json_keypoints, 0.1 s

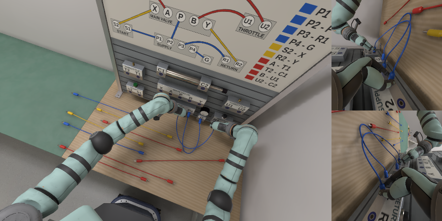R 686 -258 91, 58 -3 -81, -2 100 -5, 1, tips 14 30 105, 15 51 106, 6 38 53. L 693 -61 92, 57 2 -82, 3 100 5, 2, tips 15 -29 104, 14 -49 106, 6 -38 53. Base. Camera 256 -41 809, 50 7 -86, 31 -94 11
{"right": {"points": [616.2, -254.9, 188.4, 686.1, -268.9, 91.3, 685.6, -247.7, 90.2], "thumb": [13.6, 30.2, 104.8], "index": [15.3, 50.7, 105.9], "middle": [5.9, 37.5, 53.1]}, "left": {"points": [624.2, -64.2, 190.4, 693.0, -50.2, 92.4, 692.3, -72.3, 91.2], "thumb": [14.6, -28.9, 104.1], "index": [14.4, -49.4, 105.8], "middle": [5.8, -37.7, 53.0]}, "base": [0.0, 0.0, 0.000]}

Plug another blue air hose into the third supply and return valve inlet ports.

{"right": {"points": [618.6, -255.0, 187.2, 688.4, -268.4, 90.0, 688.1, -248.4, 89.0], "thumb": [10.9, 44.2, 99.8], "index": [15.7, 36.2, 100.5], "middle": [5.8, 37.5, 53.0]}, "left": {"points": [627.8, -64.2, 189.0, 696.5, -51.2, 91.0, 695.9, -71.2, 89.9], "thumb": [14.3, -41.9, 99.6], "index": [15.8, -35.1, 100.4], "middle": [5.8, -37.7, 53.6]}, "base": [0.1, 0.0, 0.000]}
